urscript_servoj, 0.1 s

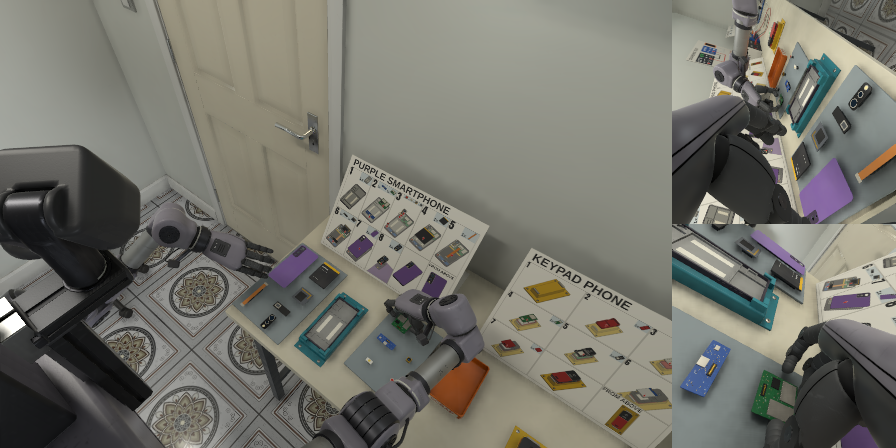R joints 54 12 30 -135 86 88, 647 -194 17, 0 2 -100, 20 98 2, 30, tips 16 15 108, 24 77 110, 5 44 74, -11 40 67, -27 37 59. L joints 12 33 117 -114 78 108, 469 190 142, 57 -1 -82, -10 99 -8, 96, tips 15 12 123, 26 -105 124, 5 -106 125, -16 -106 122, -40 -102 103. Torso joints 379. Base. Camera 142 -369 1021, 50 41 -76, 64 -77 1
servoj([0.9418, 0.2065, 0.5317, -2.3497, 1.4942, 1.5392]) # right
rq_move(175) # right
set_thumb([0.016, 0.015, 0.108]) # right
set_index([0.024, 0.077, 0.110]) # right
set_middle([0.005, 0.044, 0.074]) # right
set_ring([-0.011, 0.040, 0.067]) # right
set_little([-0.027, 0.037, 0.059]) # right
servoj([0.2108, 0.5732, 2.0503, -1.9964, 1.3560, 1.8849]) # left
rq_move(0) # left
set_thumb([0.015, 0.012, 0.123]) # left
set_index([0.026, -0.105, 0.124]) # left
set_middle([0.005, -0.106, 0.125]) # left
set_ring([-0.016, -0.106, 0.122]) # left
set_little([-0.040, -0.102, 0.103]) # left
set_torso([0.379])
set_base([0.000, 0.000, 0.0000])

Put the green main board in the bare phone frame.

servoj([0.9404, 0.2053, 0.5180, -2.3495, 1.4813, 1.5282]) # right
rq_move(174) # right
set_thumb([0.015, 0.015, 0.109]) # right
set_index([0.023, 0.077, 0.110]) # right
set_little([-0.027, 0.037, 0.060]) # right
